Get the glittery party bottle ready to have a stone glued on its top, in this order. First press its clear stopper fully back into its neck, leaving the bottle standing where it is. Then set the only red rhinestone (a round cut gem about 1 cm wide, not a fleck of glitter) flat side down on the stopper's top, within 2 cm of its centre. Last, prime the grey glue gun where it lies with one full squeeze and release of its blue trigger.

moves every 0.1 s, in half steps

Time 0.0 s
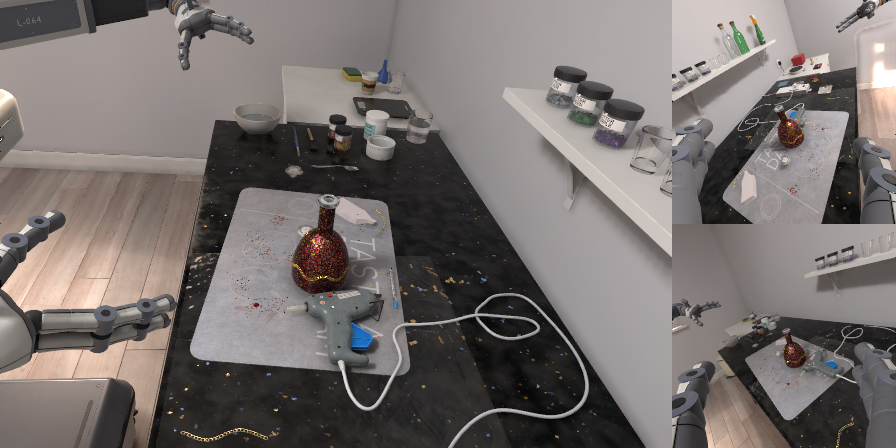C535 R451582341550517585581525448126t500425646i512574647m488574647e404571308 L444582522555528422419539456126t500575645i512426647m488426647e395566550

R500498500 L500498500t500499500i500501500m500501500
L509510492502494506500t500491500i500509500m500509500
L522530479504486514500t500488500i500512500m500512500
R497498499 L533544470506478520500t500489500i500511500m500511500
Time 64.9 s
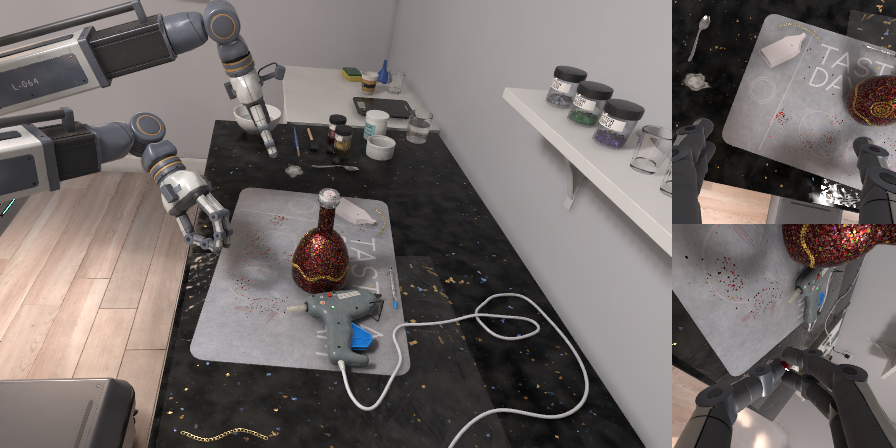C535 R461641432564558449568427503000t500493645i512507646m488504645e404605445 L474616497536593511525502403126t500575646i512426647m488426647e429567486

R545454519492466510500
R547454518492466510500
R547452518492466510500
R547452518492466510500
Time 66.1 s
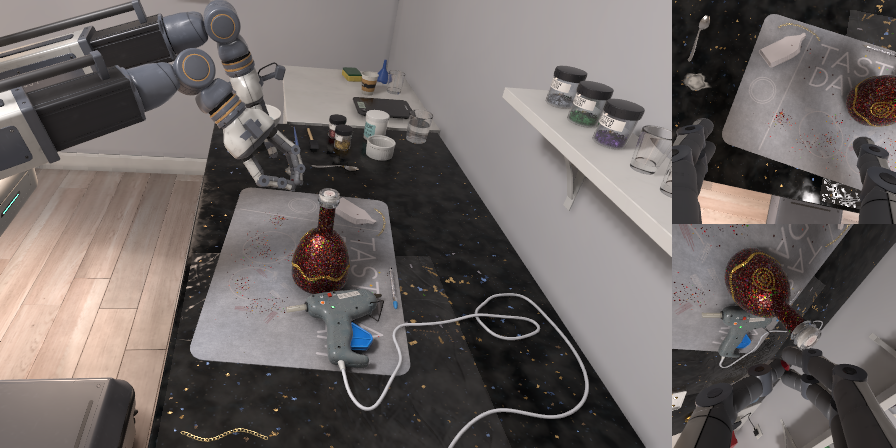C535 R492613446571570490557451566000t500492645i512506646m488504645e429575438 L474616497536593511525502403126t500575646i512426647m488426647e429567486

R541460516492466510500t500502499
R536466512492466510500
R537476514494474509500
R541488512496482505500
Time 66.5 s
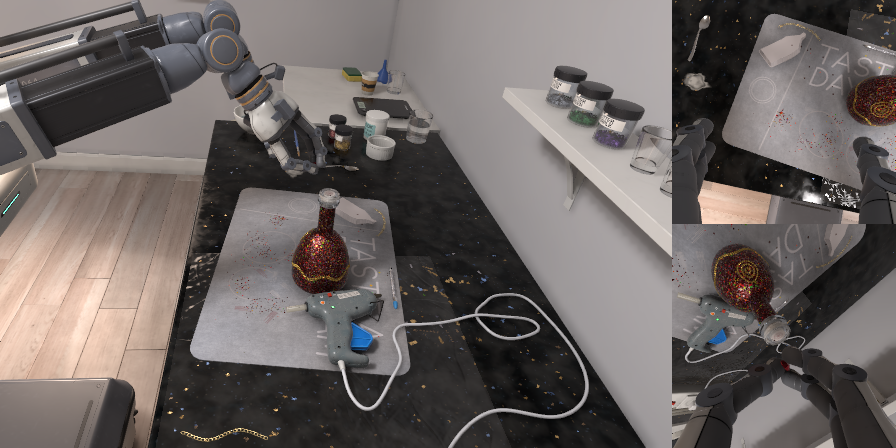C535 R501606450566575502544459580000t500493645i512506646m488504645e440567436 L474617497536593511525502403126t500575646i512426647m488426647e429567486

R534512509
R521528503
R510522501500500500500
hold
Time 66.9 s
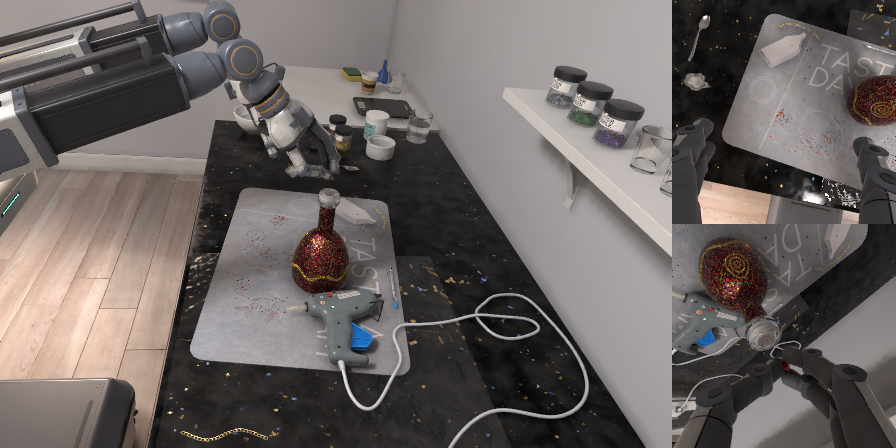C535 R507610451565576504541460582000t500493645i512506646m488504645e445570437 L474617497536593511525502403126t500575646i512426647m488426647e429567486

hold
hold
hold
R500506500
R504518500
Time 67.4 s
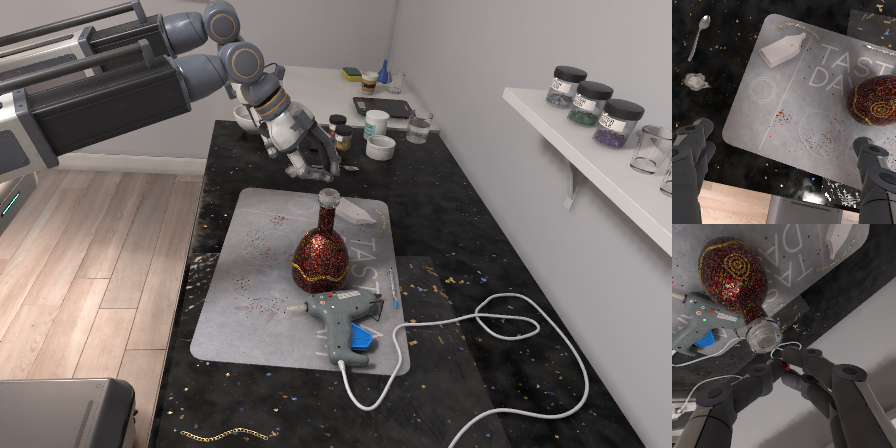C535 R507612451565576504541460582000t500493645i512506646m488504645e446570437 L474617497536593511525502403126t500575646i512426647m488426647e429567486

R507524500
R507522500
R503518501
R500510500
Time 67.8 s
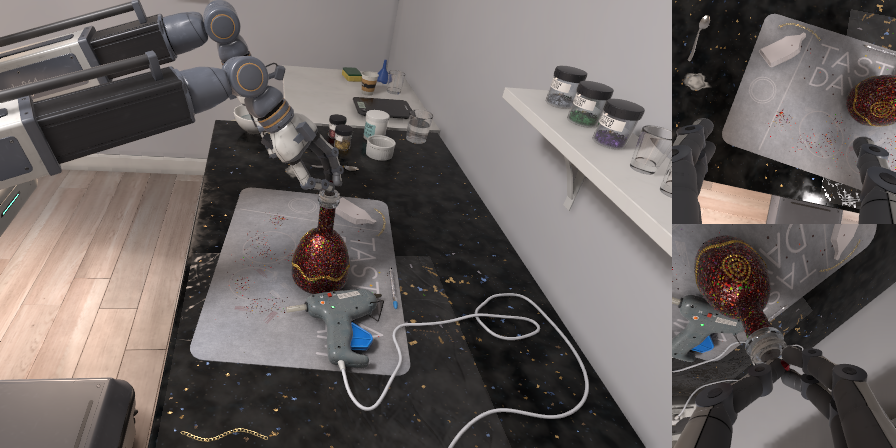C535 R509617451565576504541460582000t500493645i512506646m488504645e447575437 L474617497536593511525502403126t500575646i512426647m488426647e429567486

R497504499
hold
R497500499
hold
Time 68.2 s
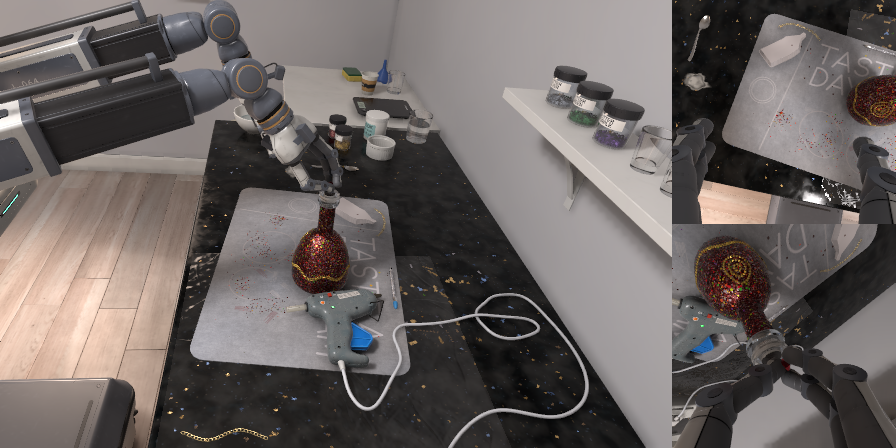C535 R509617451565576504541460582000t500493644i512507646m488504645e447575437 L474617497536593511525502403126t500575646i512426647m488426647e429567486

Ri500496498m500499500
Ri500495498
Rt500503499i500494497m500498499
R499496498m500497499
R499494498
R496494498502500492500i500495498m500499500
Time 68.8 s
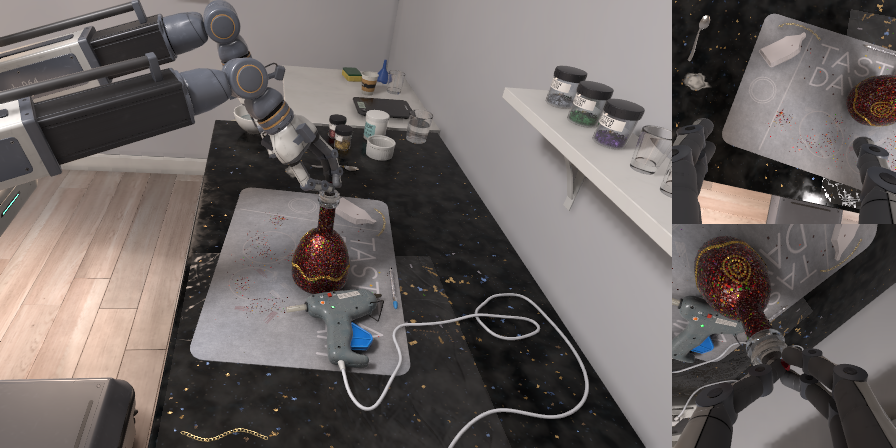C535 R509617451565576504541460582000t500493645i512506646m488503645e447575437 L474617497536593511525502403126t500575646i512426647m488426647e429567486

R496496498505500482500t500501500i500497499m500501500
R494498499506500480500
R496498498506500480500
R496500498
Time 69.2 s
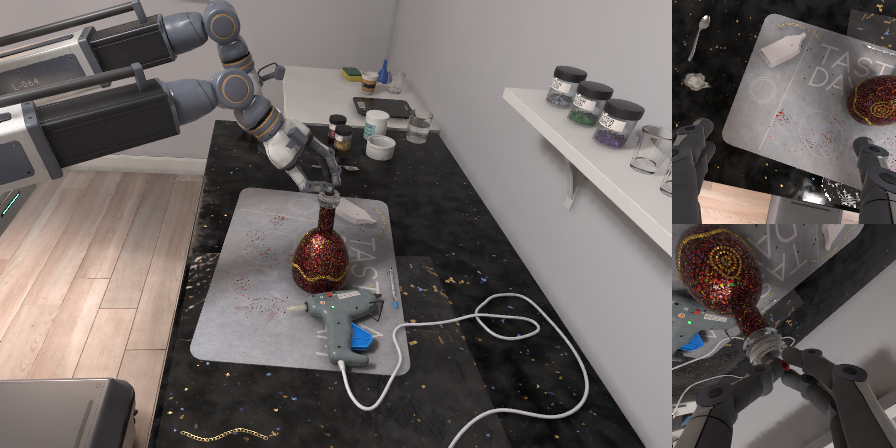C535 R508617451575566506535452580000t500493645i512506646m488504645e441580435 L474617497536593511525502403126t500575646i512426647m488426647e429567486

R497502499
hold
R499500498
hold
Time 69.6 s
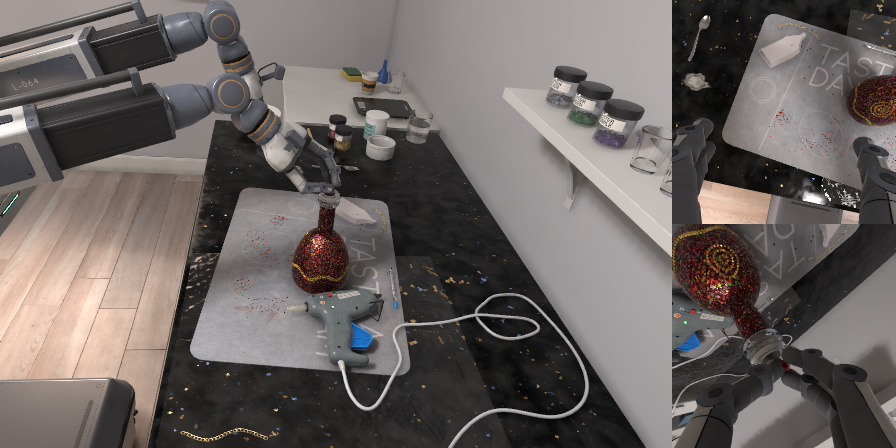C535 R508617451576565507535451580000t500493645i512506646m488504645e440581435 L474617497536593511525502403126t500575646i512426647m488426647e429567486

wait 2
R499498498t500502499i500496498m500498500
R499496498i500495498
Rt500503499
Rt500501500i500496499m500499500
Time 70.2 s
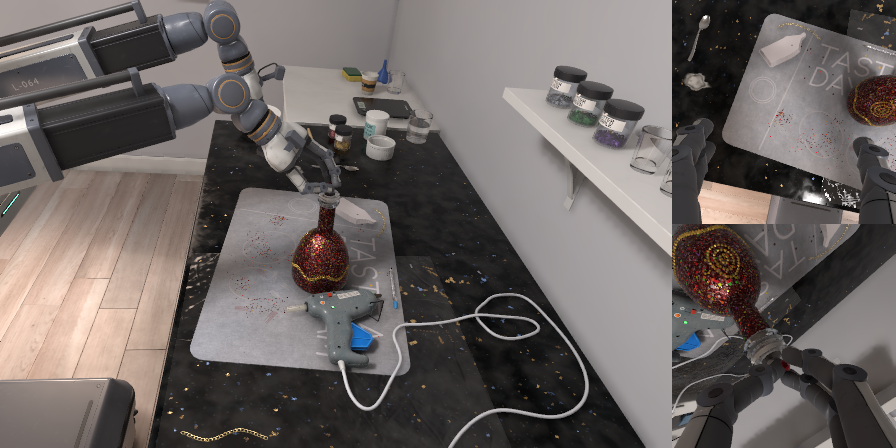C535 R508617451576565507535451580000t500493645i512506646m488504646e440581435 L474617497536593511525502403126t500575646i512426647m488426647e429567486

Ri500497499m500501500
Rt500501500
Rt500501500i500498499
R499496491t500501500i500499500m500499500
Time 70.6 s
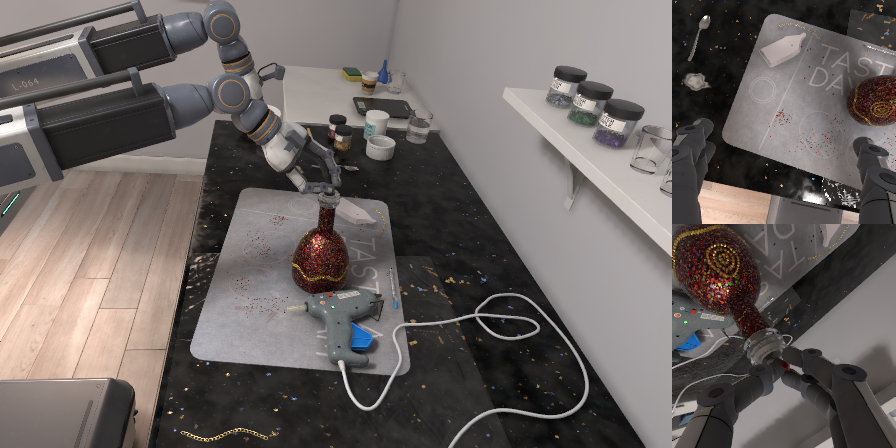C535 R508617451576565507535451580000t500493645i512506646m488505646e440581435 L474617497536593511525502403126t500575646i512426647m488426647e429567486

R499496484t500499500i500501500m500500501
R498496482t500498500i500502500m500502500
R498496485t500497500i500502500
R500496488
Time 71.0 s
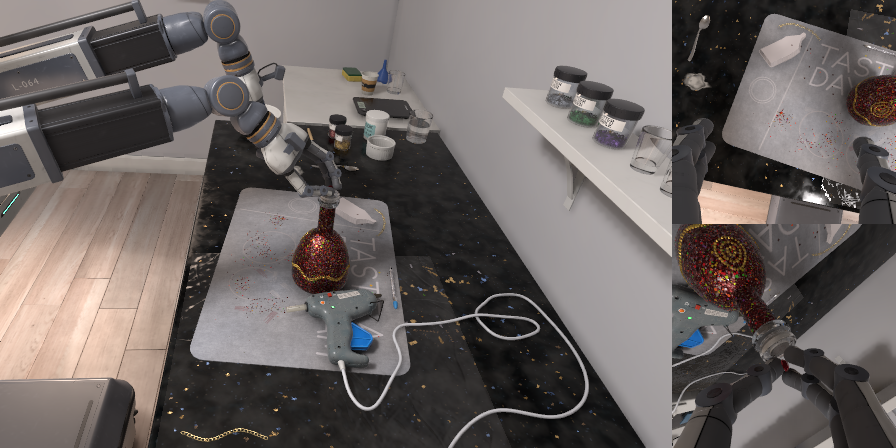C535 R508617448576565507535451580000t500491645i512508647m488506646e440581432 L474617497536593511525502403126t500575646i512426647m488426647e429567486

R499496491t500498500
Rm500501500
hold
R499498498
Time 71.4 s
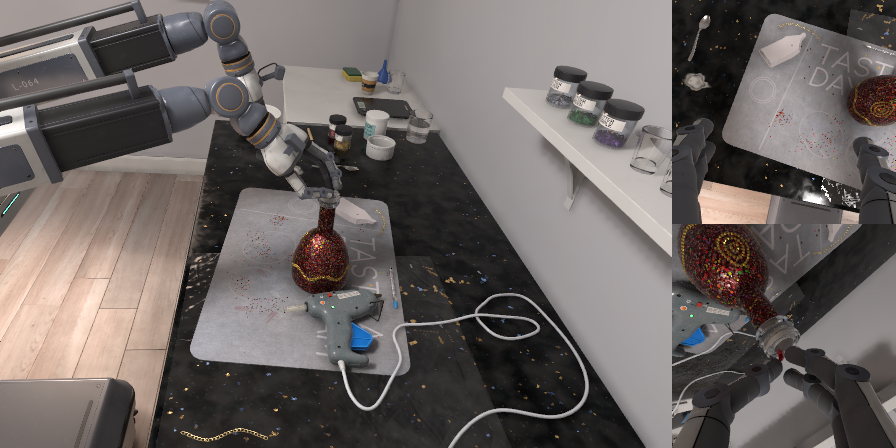C535 R509617447576565507535451580001t500490645i512509647m488507646e440581431 L474617497536593511525502403126t500575646i512426647m488426647e429567486

hold
hold
hold
hold
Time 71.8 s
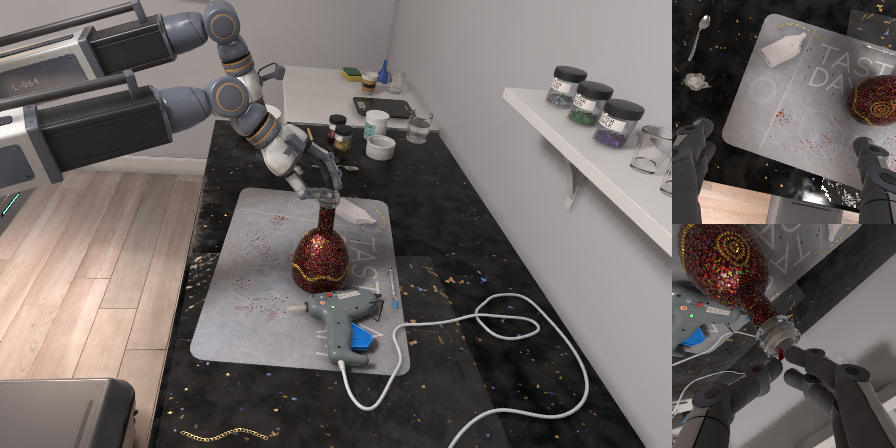C535 R509617447576565507535451580001t500490645i512509647m488507646e440581431 L474617497536593511525502403126t500575646i512426647m488426647e429567486

hold
hold
Rt500496500i500503499m500504500
Rt500488500i500510500m500511501
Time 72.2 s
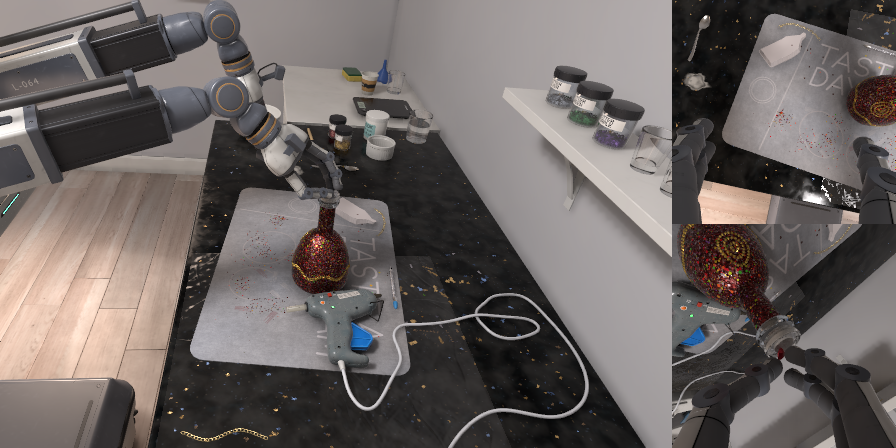C535 R509617447576565507535451580002t500490645i512509646m488508646e440581431 L474617497536593511525502403126t500575646i512426647m488426647e429567486

R497496499t500486500m500511501
Rt500488501
Rt500498500
Rt500502500
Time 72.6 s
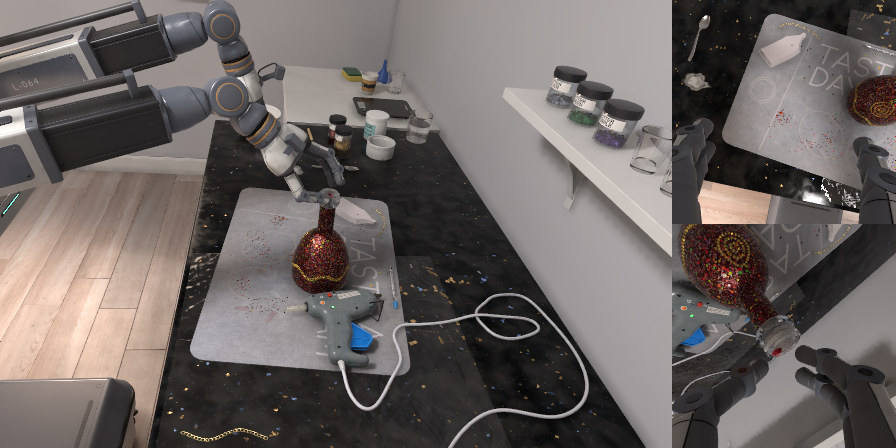C535 R508617447576565507535451580023t500478645i512519647m488518647e440581431 L474617497536593511525502403126t500575646i512426647m488426647e429567486

R499496498m500501500
R499494498
R499490498
R498484497
R495476496
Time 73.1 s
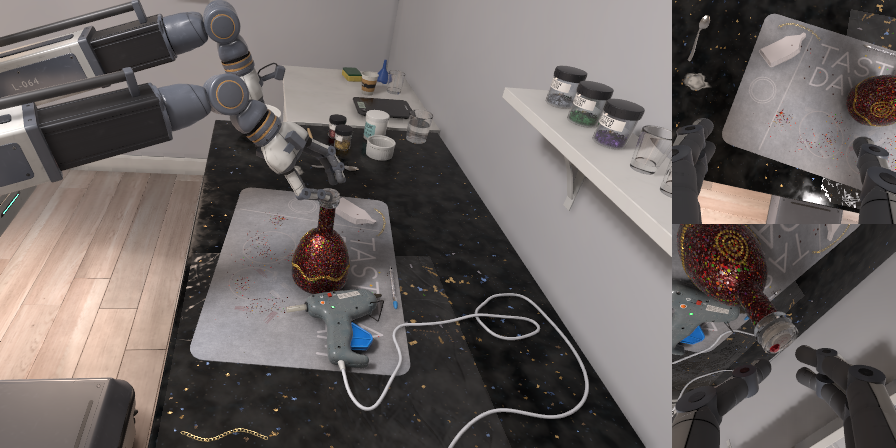C535 R509615446576565507535451580022t500479645i512519647m488519647e440579431 L474617497536593511525502403126t500575646i512426647m488426647e429567486

R492468495
R489462498
R492472498
R494488499
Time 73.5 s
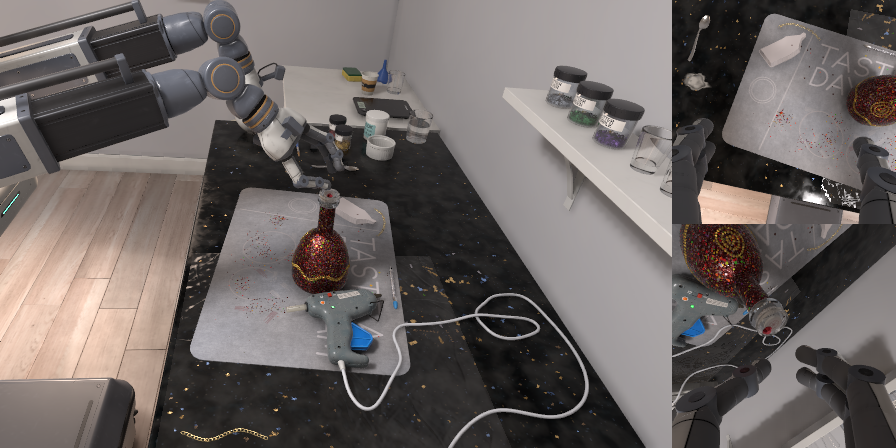C535 R507609446576565507535451580022t500479645i512519647m488519647e439574430 L474617497536593511525502403126t500575646i512426647m488426647e429567486

hold
hold
R495492482511512502500t500492501i500508500m500508500
R491490463520524506500t500484501i500517500m500517500
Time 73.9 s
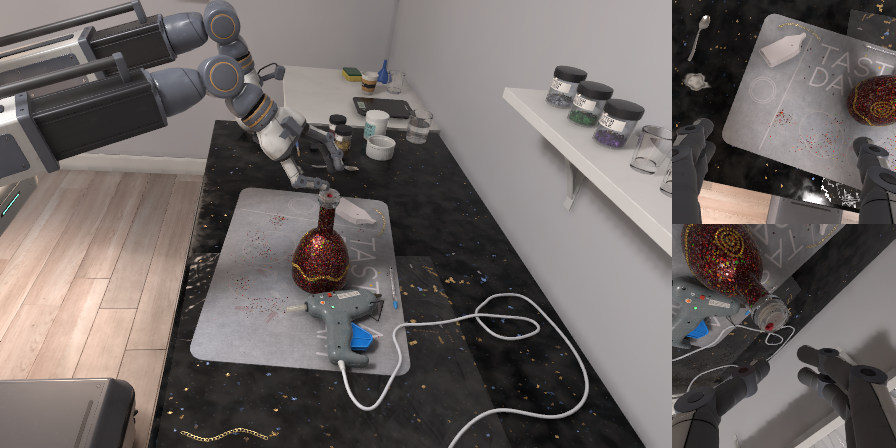C535 R507608443575566506540448575030t500475646i512523647m488523647e439574430 L474617497536593511525502403126t500575646i512426647m488426647e429567486

R491490456524528508500t500477500i500524500m500523500
R492492458524528508500t500474500i500527500m500526500
R493494459524530508500t500473500i500527500m500528500
R494496461524530508500t500478499i500523499m500523499
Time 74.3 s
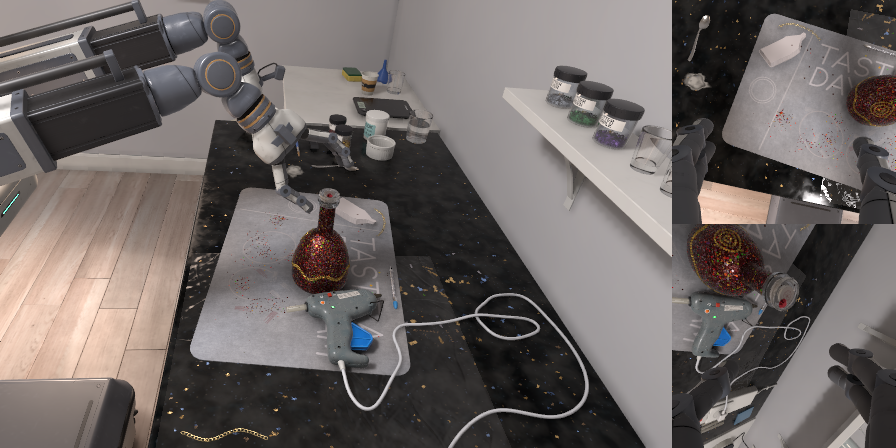C535 R505607434572569502558439554093t500444646i512554648m488554648e439571424 L474617497536593511525502403126t500575646i512426647m488426647e429567486

R496500464524530508500t500486499
R498502463523530507500
R499504465523532507500
R498504468523532507500
